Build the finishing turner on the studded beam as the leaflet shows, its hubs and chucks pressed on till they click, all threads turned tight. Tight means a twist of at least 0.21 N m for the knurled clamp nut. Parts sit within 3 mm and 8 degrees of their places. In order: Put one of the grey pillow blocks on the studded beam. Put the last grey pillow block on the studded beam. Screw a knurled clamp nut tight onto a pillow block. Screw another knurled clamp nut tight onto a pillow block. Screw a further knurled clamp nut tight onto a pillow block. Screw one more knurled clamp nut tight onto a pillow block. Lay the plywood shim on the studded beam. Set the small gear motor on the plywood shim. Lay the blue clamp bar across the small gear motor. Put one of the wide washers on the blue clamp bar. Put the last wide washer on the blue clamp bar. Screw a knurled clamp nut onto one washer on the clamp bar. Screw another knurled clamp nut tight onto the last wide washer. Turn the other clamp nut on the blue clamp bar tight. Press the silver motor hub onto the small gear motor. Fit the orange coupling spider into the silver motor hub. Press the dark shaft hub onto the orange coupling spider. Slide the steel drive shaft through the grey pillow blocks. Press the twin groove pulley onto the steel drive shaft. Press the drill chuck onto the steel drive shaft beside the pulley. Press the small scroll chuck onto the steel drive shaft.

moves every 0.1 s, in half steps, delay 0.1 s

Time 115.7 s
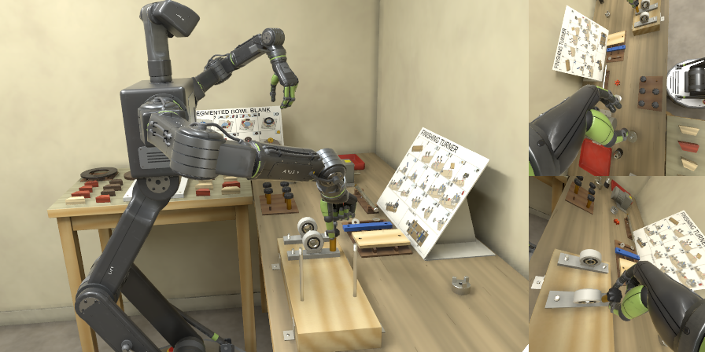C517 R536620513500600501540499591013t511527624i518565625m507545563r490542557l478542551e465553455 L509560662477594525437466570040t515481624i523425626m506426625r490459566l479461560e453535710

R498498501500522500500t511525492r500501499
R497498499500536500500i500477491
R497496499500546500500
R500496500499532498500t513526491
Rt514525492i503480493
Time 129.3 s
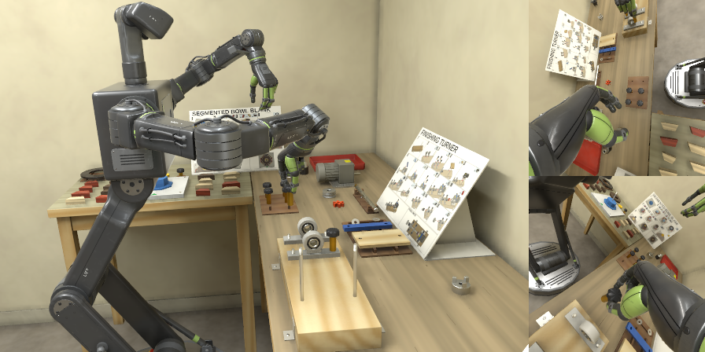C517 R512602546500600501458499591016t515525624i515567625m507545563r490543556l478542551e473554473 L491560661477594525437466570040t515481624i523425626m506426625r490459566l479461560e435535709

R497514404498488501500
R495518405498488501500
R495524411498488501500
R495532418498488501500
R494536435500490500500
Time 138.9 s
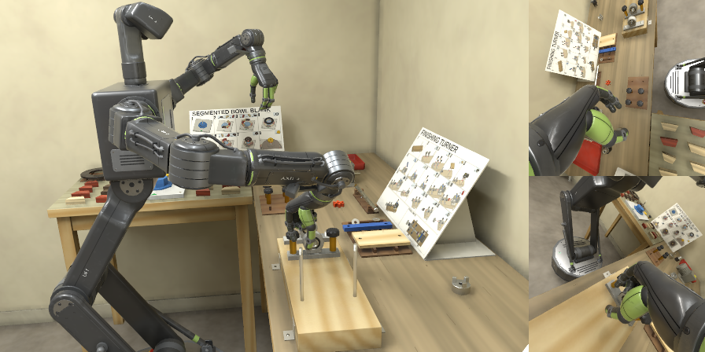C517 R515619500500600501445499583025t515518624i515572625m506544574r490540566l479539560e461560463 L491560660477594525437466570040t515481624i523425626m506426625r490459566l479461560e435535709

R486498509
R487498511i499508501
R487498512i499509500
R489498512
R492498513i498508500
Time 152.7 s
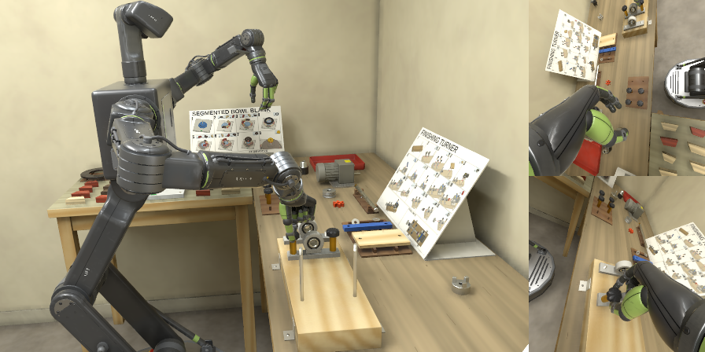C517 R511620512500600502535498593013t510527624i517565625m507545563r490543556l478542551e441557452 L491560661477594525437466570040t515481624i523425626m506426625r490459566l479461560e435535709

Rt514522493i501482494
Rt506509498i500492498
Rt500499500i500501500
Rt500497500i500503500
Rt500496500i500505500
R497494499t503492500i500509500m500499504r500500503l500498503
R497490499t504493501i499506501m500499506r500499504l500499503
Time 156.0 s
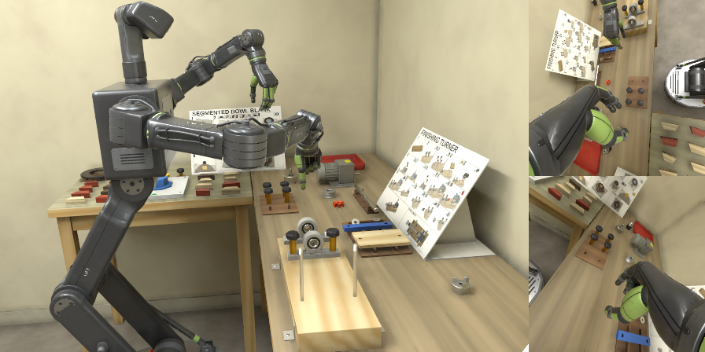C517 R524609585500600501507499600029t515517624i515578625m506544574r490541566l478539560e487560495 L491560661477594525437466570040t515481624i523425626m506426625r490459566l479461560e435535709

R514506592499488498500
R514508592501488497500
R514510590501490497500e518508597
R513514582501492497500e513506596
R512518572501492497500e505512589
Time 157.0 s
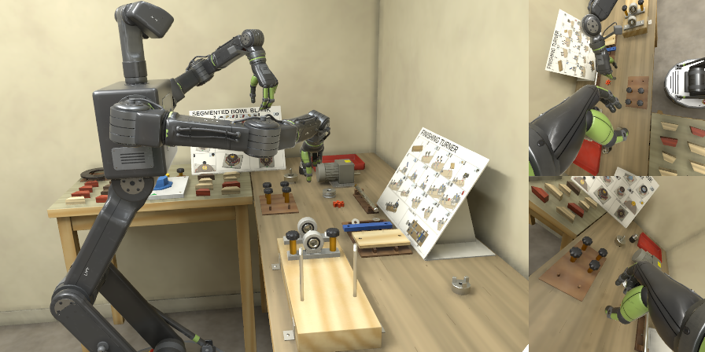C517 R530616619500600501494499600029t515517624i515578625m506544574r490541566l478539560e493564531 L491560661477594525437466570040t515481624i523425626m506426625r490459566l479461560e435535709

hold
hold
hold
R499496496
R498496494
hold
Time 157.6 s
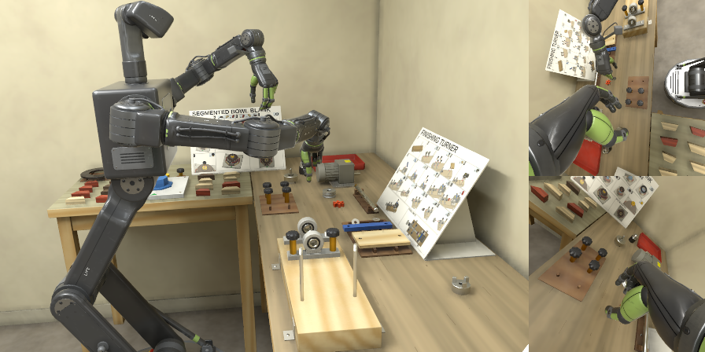C517 R530616619500600501495499600029t515517624i515578625m506544574r490541566l478539560e493564531 L491561661477594525437466570040t515481624i523425626m506426625r490459566l479461560e435535709

R499498496
hold
hold
B500499502
B498494511
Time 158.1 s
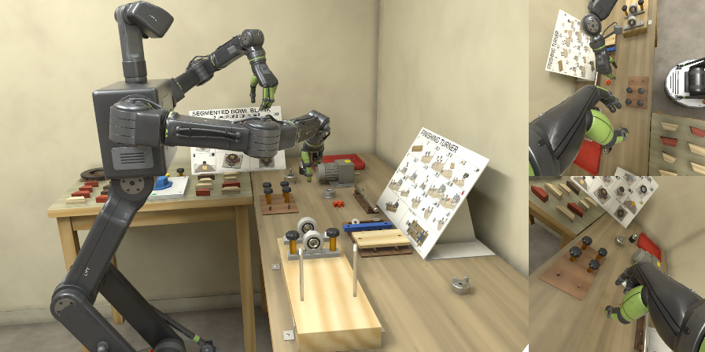C517 R530616618500600501494499600029t515517624i515578625m506544574r490541566l478539560e493564530 L491560661477594525437466570040t515481624i523425626m506426625r490459566l479461560e435535709

B496487525
B495480539
B494474551
B492468561
B492465567
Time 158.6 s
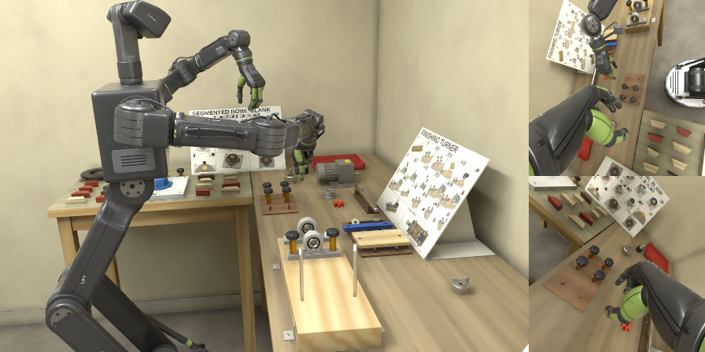C517 R521616626500600501479499598029t515517624i515578625m506544574r490541566l478539560e498564533 L475560662474594521427466559040t515481624i523425626m506426625r490459566l479461560e412535701

B492463571
B492463571
B492464569
B492468563
B493472555
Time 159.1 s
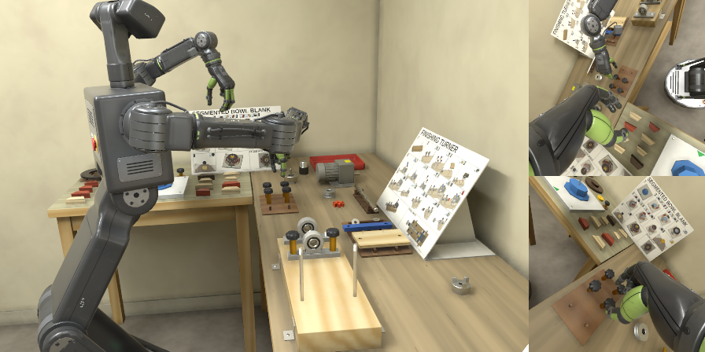C517 R503616635500600501454499589029t515517624i515578625m506544574r490541566l478539560e505564541 L450560658469594514414466538040t515481624i523425626m506426625r490459566l479461560e379535679

B495477544
B496484531
B498492516
hold
hold
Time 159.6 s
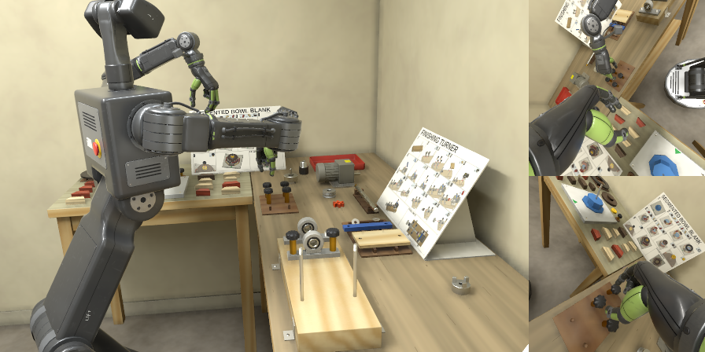C517 R496616638500600501445499584029t515517624i515578625m506544574r490541566l478539560e507564544 L441560655468594511411466529040t515481624i523425626m506426625r490459566l479461560e367535669

hold
hold
hold
hold
hold
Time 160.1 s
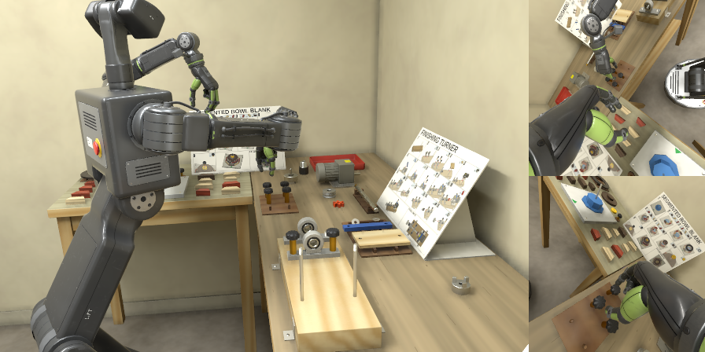C517 R495616638500600501445499584029t515517624i515578625m506544574r490541566l478539560e508564544 L441560655468594510411466529040t515481624i523425626m506426625r490459566l479461560e368535669

hold
hold
hold
hold
R500500494
R502510493
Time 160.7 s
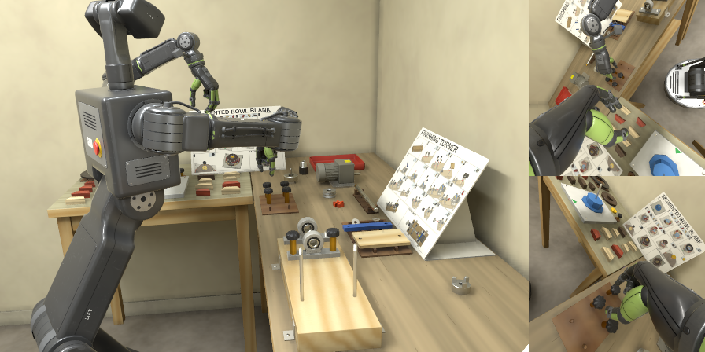C517 R495616638500600501445499584029t515517624i515578625m506544574r490541566l478539560e508564544 L441561656468594510411466529040t515481624i523425626m506426625r490459566l479461560e368535669

R502522493
R500532494
R500538494
R501530496
R499518496
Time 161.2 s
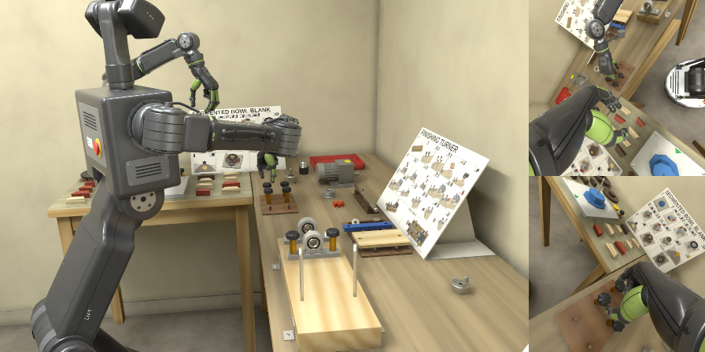C517 R496623637499600501445499584029t515517624i515578625m506544574r490541566l478539560e507568543 L441560656468594511411466529040t515481624i523425626m506426625r490459566l479461560e368535669

R499506496
hold
hold
R499502498
R499508498
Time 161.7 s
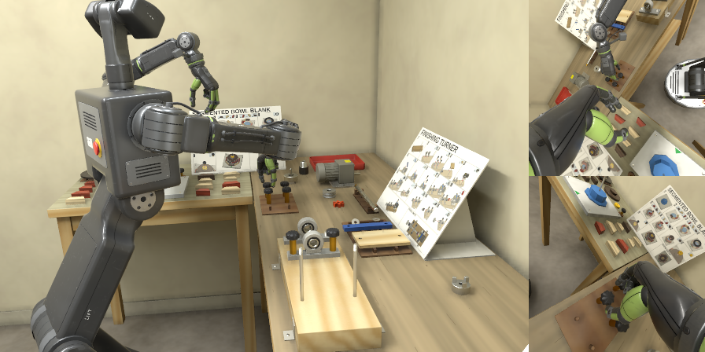C517 R496626637500600501445499584029t515517624i515578625m506544574r490541566l478539560e507570543 L441560656468594511411466529040t515481624i523425626m506426625r490459566l479461560e368535669

R499516496
R499520496
R499522496500502500500
R499520498
R499514498
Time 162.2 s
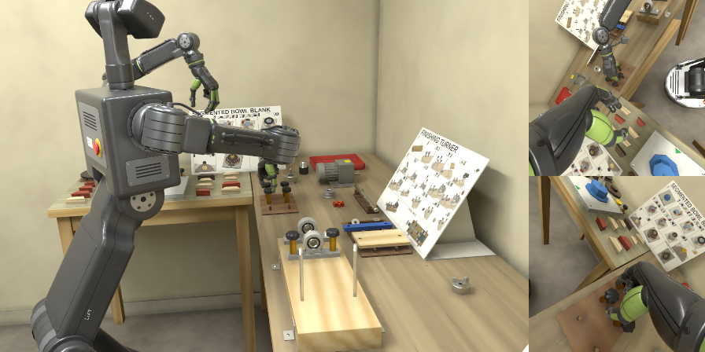C517 R496632637499600501446499584029t515517624i515578625m506544574r490541566l478539560e505573543 L441560656468594510411466529040t515481624i523425626m506426625r490459566l479461560e368535669

R499506498
hold
R499498496
Rt501506500i500494500
Rt501512500i500488500
Rt500512500i500488500
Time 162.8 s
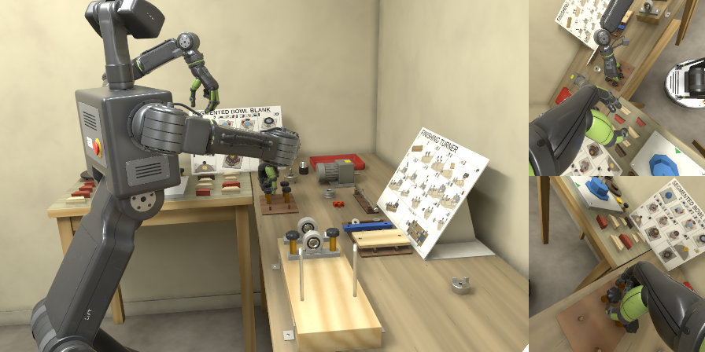C517 R496633637499600501446499584024t515519624i515574625m506544574r490541566l478539560e505574544 L441560656468594510411466529040t515481624i523425626m506426625r490459566l479461560e368535669

Rt499511500i500489500
Rt500501499i500497499r500500499
Rt501505498i501493498m500500498r500500497l501500498
Rt502508497i502491497m500500497
R499490498t501509498i501492498m500500497r500500497l501501497
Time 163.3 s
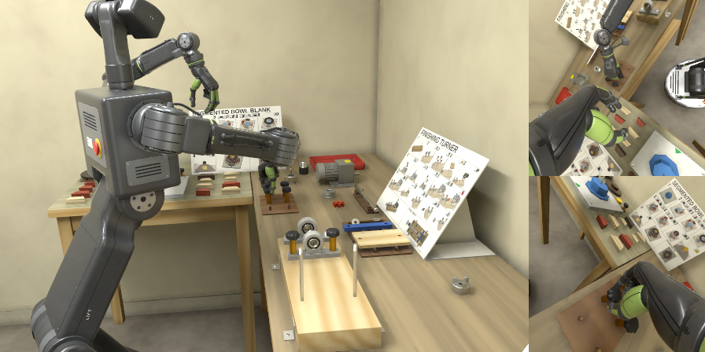C517 R496633637499600501446499584015t515525624i515567625m506544574r490541565l479539559e505574544 L441560656468594511411466529040t515481624i523425626m506426625r490459566l479461560e368535669

R499482496t501511498i501491498m500500497r500500497
R499468496m500500497r500500497l501500497
R500456494m500500497r500500497l500500498e510472499
R504442486500498500500m500500497r500500497l500500498
R509432474500496500500
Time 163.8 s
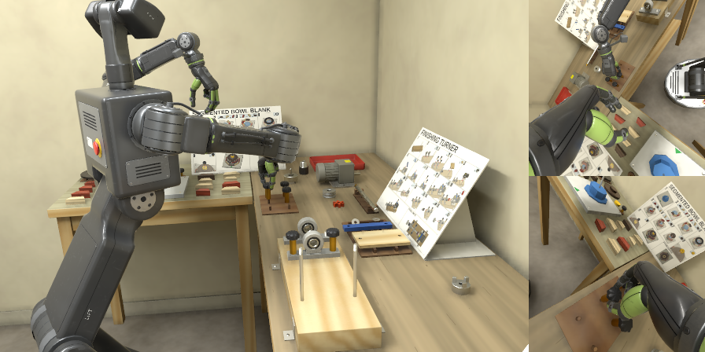C517 R496626637500600501446499584014t515527624i515567626m506544568r490540560l479540555e508569542 L441560656468594510411466529040t515481624i523425626m506426625r490459566l479461560e367535669

R514430458500492500500t501509498i501490497m500500497r500501497l500501498
R519434442500490500500
R523442428500488500500m500500497l500501498
R527454420498488501500e528478437
R530464415498486501500m500501498r500501499l500501499e525480433
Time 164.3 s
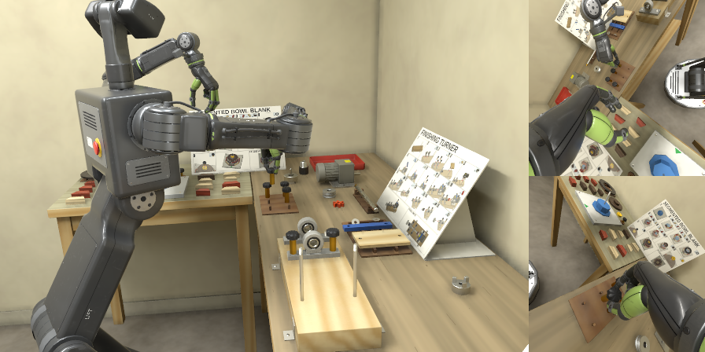C517 R502609622500600501439499579014t516527624i515567625m506544564r490541557l478541552e516561527 L441560655468594510411466529040t515481624i523425626m506426625r490459566l479461560e367535669

R531470413501486502500e521492433
R533474410501486502500e516498432
R532480408498486501500e512496431
R533486406498486501500e509494428
R535488403498486501500
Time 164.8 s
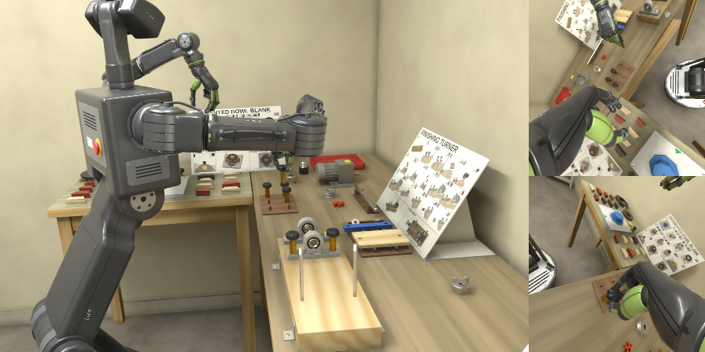C517 R510603601500600501430499572014t516527624i515566625m506545562r490542556l478542551e520560511 L441560655468594510411466529040t515481624i523425626m506426625r490459566l479461560e367535669

R534492401498486501500
R533494404500486500500
R533498406500486500500
R535500405498486501500e492498440
R533504406499486503500e491492444
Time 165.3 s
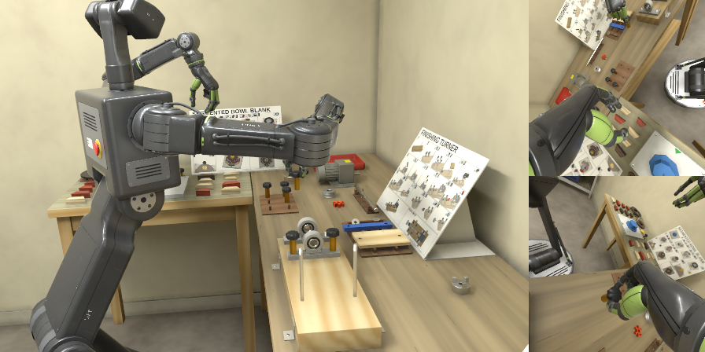C517 R519601575501600502421499562014t516527624i515566625m506545562r490542556l478542551e520560491 L441560655468594511411466529040t515481624i523425626m506426625r490459566l479461560e367535669

R533508406498486501500
R531514406498486501500
R530518409500486500500
R528524416500486500500
R527530425498488501500
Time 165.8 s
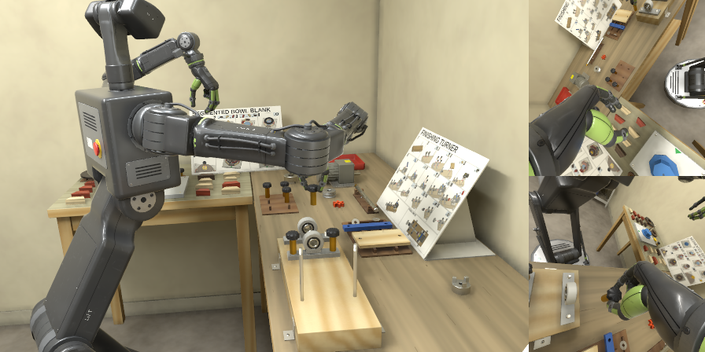C517 R529605550500600501414499551014t516527624i515566625m506545562r490542556l478542551e516560475 L441560655468594511411466529040t515481624i523425626m506426625r490459566l479461560e367535669

R521536441498492501500
R515534460
R505528477499498498500
R503518489
R498506494
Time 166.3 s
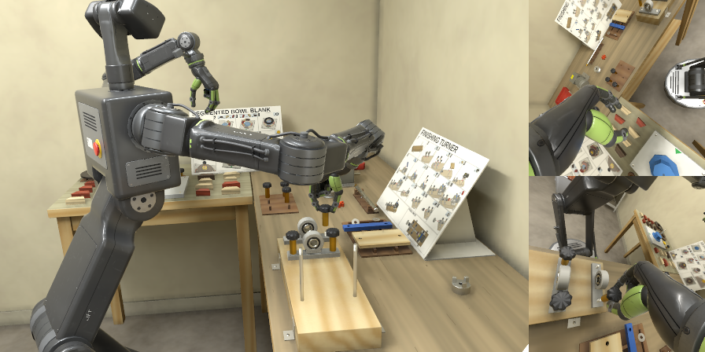C517 R534614536500600501411500545014t516527624i515566625m506545562r490542556l478542551e513563469 L441560655468594511411466529040t515481624i523425626m506426625r490459566l479461560e368535669

R497500499t500510498r500501499
hold
hold
hold
hold
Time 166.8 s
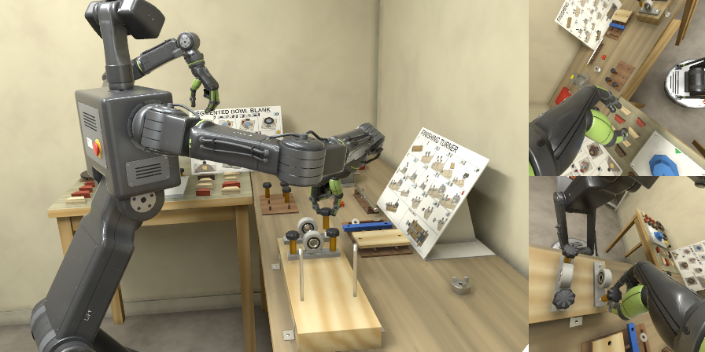C517 R534615535500600501411500545014t515526624i515566625m506545562r490543556l478542551e513563468 L441560655468594511411466529040t515481624i523425626m506426625r490459566l479461560e368535669

hold
R496496501
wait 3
R499500498
R497506499
R497510499e500494500
R497510499e500494500
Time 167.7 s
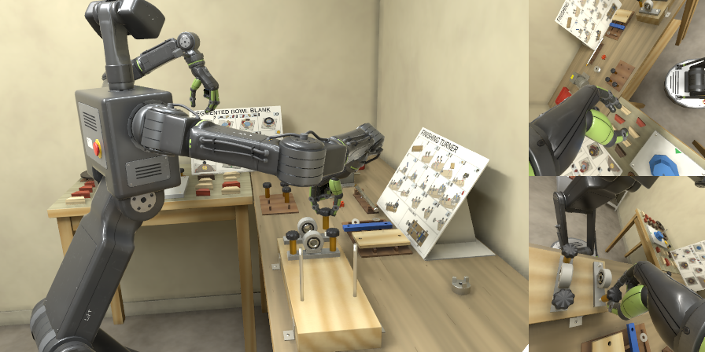C517 R534616536500600501411500545014t515526624i515566625m506545562r490543556l478542551e513563469 L441560655468594511411466529040t515481624i523425626m506426625r490459566l479461560e368535669

R499506498e501502502
R497510499
R497508499
R497506499
R497506499
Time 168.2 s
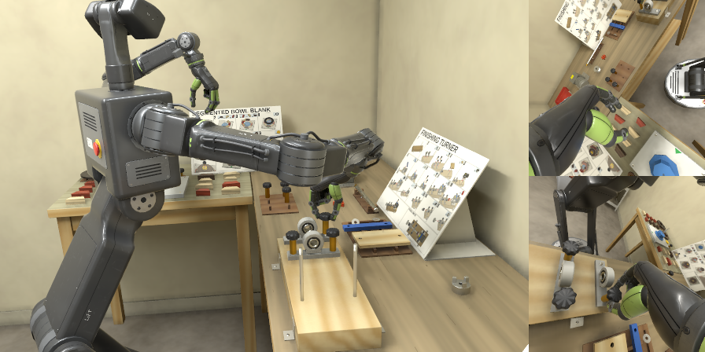C517 R534619536500600501411500545014t515526624i515566625m506545562r490543556l478542551e513563469 L441560655468594511411466529040t515481624i523425626m506426625r490459566l479461560e368535669

hold
hold
R503496497t501509498i501493499
R507492496t500504499i500497499
R511494494t500499500i500500499
R515494493500500500500t500496500i500501499
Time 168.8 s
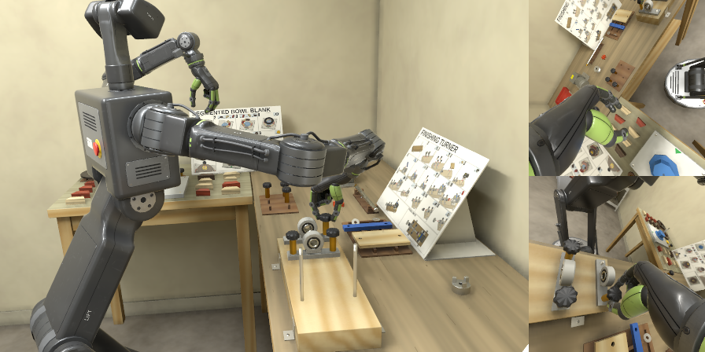C517 R535619535500600501411500545014t515528624i515568626m506545562r490543556l478542551e513563469 L441560655468594511411466529040t515481624i523425626m506426625r490459566l479461560e368535669

R522496504t500493500i501501499
R529496514t500491500i501501500m500499504r500499504l501498502
R534496508t500494500i501499500m500499506l501498503
R534496494m500500507r500498507l501498506
R529498478i500495499m500500506
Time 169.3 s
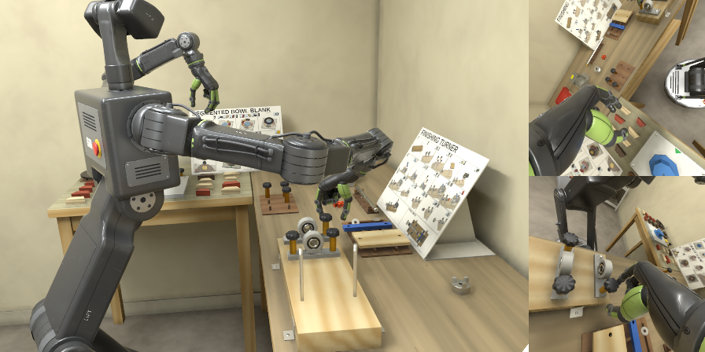C517 R541619537500600501411499545029t515519624i515581626m506544567r490542559l479540554e516564475 L441561656468594510411466529040t515481624i523425626m506426625r490459566l479461560e368535669

R521498466i501493499m500500505r500500503
R505498456i502491499m500499504r500500502l500500502
R485500452i503491500r500500502l500500502
R465502463m500500501
R459502483i501504501r500500501
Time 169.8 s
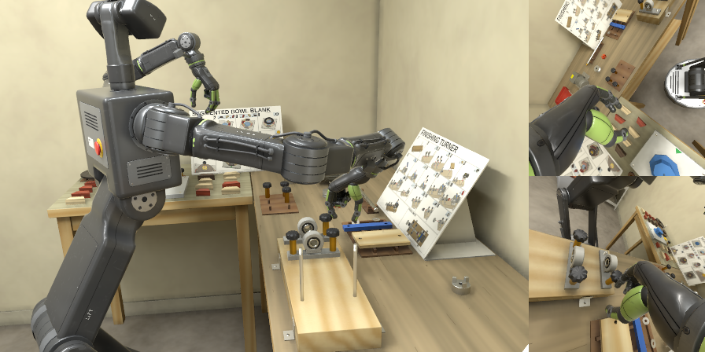C517 R545618530500600501411500546023t515518624i515569624m506543574r490541565l479539559e514563471 L441561656468594510411466529040t515481624i523425626m506426625r490459566l479461560e367535669

R463502508i500507501
R469500522
R483498533i499505501e506498513
R497498537i498506501e512498526
R513496536i498505501
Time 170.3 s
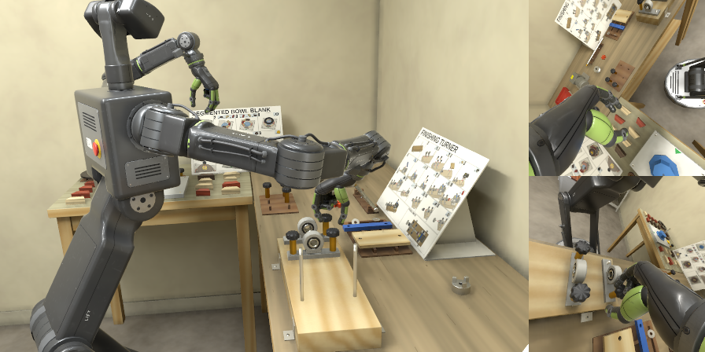C517 R536619532500600500410500545026t515518624i517575626m506543574r490541565l479539559e513563469 L441560655468594511411466529040t515481624i523425626m506426625r490459566l479461560e368535669

R525498526i498500500
R533498511
R532498494i499497499
R526496477i500495499
R519498467
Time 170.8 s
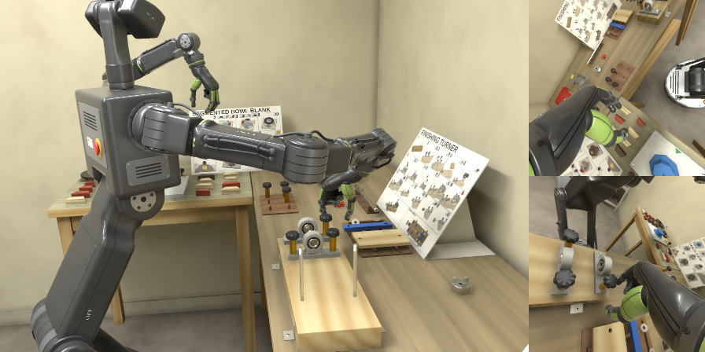C517 R543619537500600501411500545028t515518624i514579626m506543574r490541565l479539559e516564475 L441561656468594510411466529040t515481624i523425626m506426625r490459566l479461560e367535669

R504498459i502493500
R484500455
R466502465
R458502486i501504501
R461502508i500506501
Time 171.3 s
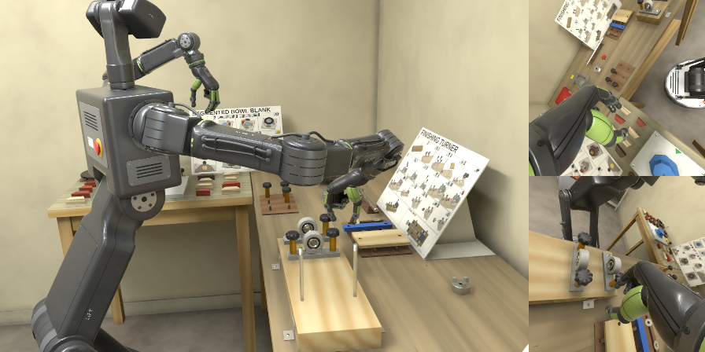C517 R543619528500600501411500546023t515518624i515569625m506543574r490541565l479539559e513563469 L441560655468594511411466529040t515481624i523425626m506426625r490459566l479461560e367535669

R467500523i500507501
R479500534i499508501
R494500540i499509500e512498524
R512498538i498508500
R524498528i498502500
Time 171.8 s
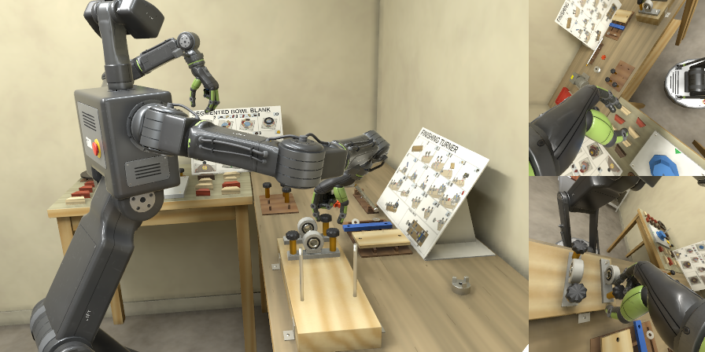C517 R536619533500600500410500545027t515518624i517578626m506543574r490541565l479539559e513563469 L441560655468594511411466529040t515481624i523425626m506426625r490459566l479461560e368535669

R529498512i498498500
R529498493i499496500
R526498477i500495500
R517498467i501494500
R502498460i502492499
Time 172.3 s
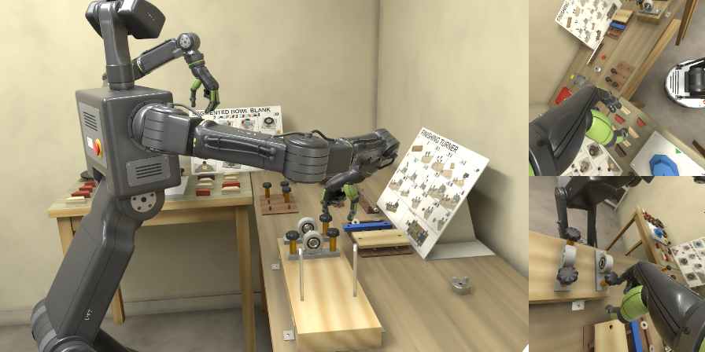C517 R544619536500600501411500545030t515518624i513582626m506543574r490541565l479539559e516564475 L441560656468594510411466529040t515481624i523425626m506426625r490459566l479461560e367535669

R486500454i503491499
R465502463i502497500
R457502484i501503501
R460502506i500506501
R467502523i500507501
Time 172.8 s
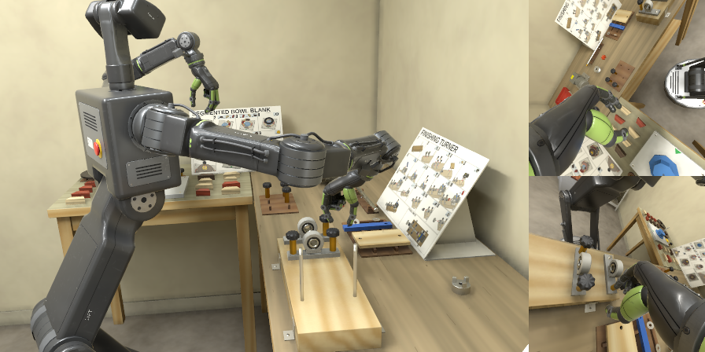C517 R541619528500600501411500545023t515518624i516568624m506543574r490541565l479539559e513563467 L441560655468594511411466529040t515481624i523425626m506426625r490459566l479461560e367535669

R483500533i499505501
R497498537i499507501
R513496536
R525498526i498501500
R531498511i498498500e511496528
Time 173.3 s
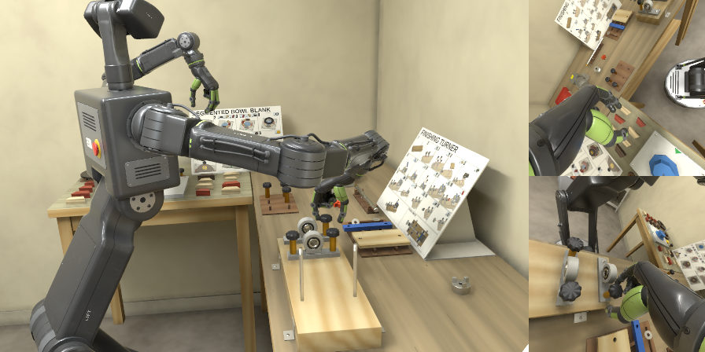C517 R537619535500600500410500545028t515518624i516579626m506543574r490541565l479539559e514564471 L441560655468594511411466529040t515481624i523425626m506426625r490459566l479461560e368535669

R532498494i499497499e508494520
R526496477i500496499e505496509
R519498467i500495499e499498496
R502498460i502493500
R486500456i502493500
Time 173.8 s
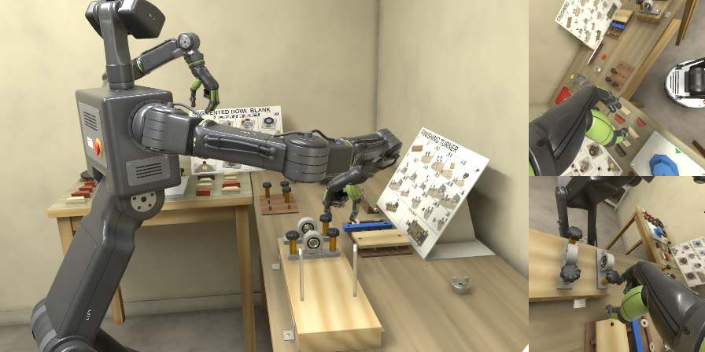C517 R546619535500600501411500545029t515518624i513580625m506543574r490541565l479539559e516563475 L441561656468594510411466529040t515481624i523425626m506426625r490459566l479461560e367535669

R481502466
Ri501503501
Ri501505501
Ri500505501
Ri500505501
